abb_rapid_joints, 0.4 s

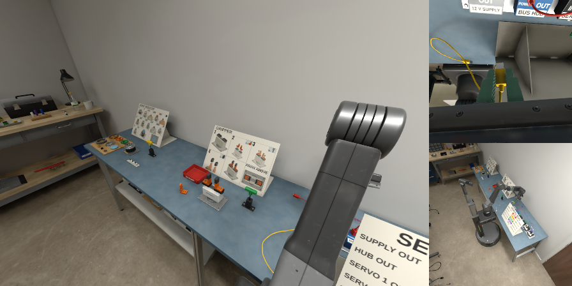R joints 4 43 66 -8 106 166, 508 -123 213, -58 -9 -81, 17 -99 -1, 15. Torso joints 468. Base. Camera -94 52 685, 71 50 -50, 58 -82 0
MoveAbsJ [3.7,42.5,66.2,-7.8,106.5,166.4], vmax, fine, tool0;
g_MoveTo 14.7;
Set_torso [468.4];
Set_base [0.0,0.0,0.0];

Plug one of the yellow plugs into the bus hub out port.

MoveAbsJ [13.0,55.3,54.4,-8.7,107.4,166.8], vmax, fine, tool0;
g_MoveTo 0.0;
